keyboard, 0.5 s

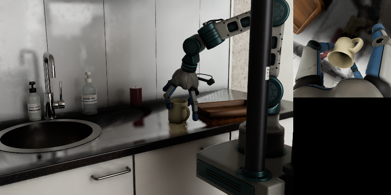R 126 311 1345, -19 93 32, -86 0 -51, 72, tips 0 -44 158, 110 0 148, 0 47 157, -111 0 148. Camera 1286, 0 20 98, 100 2 0

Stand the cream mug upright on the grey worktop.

> f5 thumb 0 -14 4 index -1 0 1 middle 0 17 5 ring 2 0 1
